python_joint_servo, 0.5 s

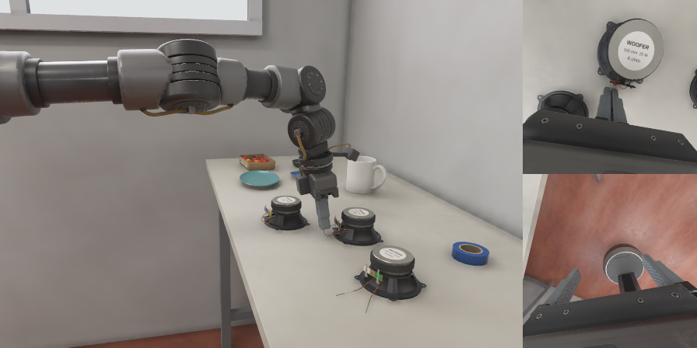R joints 135 -17 -129 74 -46 54 -172, 523 68 1065, 0 0 -100, 0 -100 0, 110. L joints 96 41 108 36 72 14 50, 484 774 868, 13 12 -98, 65 -76 0, 1. Torso joints 667. Camera 790 46 1192, -52 81 -27, 84 54 1
right.servo_j([2.350, -0.296, -2.256, 1.298, -0.804, 0.946, -3.002])
right.gripper.move(0.110)
left.servo_j([1.674, 0.713, 1.888, 0.622, 1.258, 0.248, 0.880])
left.gripper.move(0.001)
torso.move(0.667)

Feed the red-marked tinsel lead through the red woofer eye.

left.servo_j([1.673, 0.721, 1.900, 0.599, 1.255, 0.263, 0.892])
left.gripper.move(0.005)
